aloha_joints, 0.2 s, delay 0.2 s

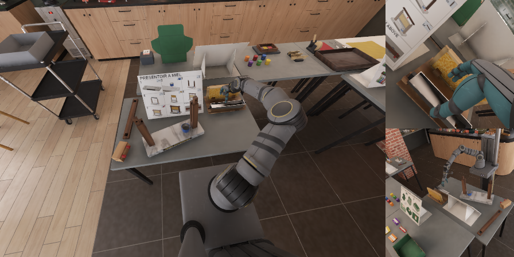R joints 57 58 55 80 -46 31 -2, 610 -151 170, -1 3 -100, 100 9 -1, 67, tips 12 -1 104, 17 79 105, 3 78 105. Torso joints 572. Base. Camera 9 147 771, 54 -8 -84, -15 -99 0
[0.987, 1.007, 0.965, 1.399, -0.799, 0.538, -0.035, 0.83, 0.012, -0.001, 0.104, 0.017, 0.079, 0.105, 0.003, 0.078, 0.105, 0.572, 0.000, 0.000, 0.000]

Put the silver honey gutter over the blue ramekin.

[0.870, 1.309, 0.901, 0.973, -0.809, 0.576, -0.208, 0.83, 0.012, -0.001, 0.104, 0.017, 0.079, 0.105, 0.003, 0.079, 0.105, 0.572, 0.000, 0.000, 0.000]
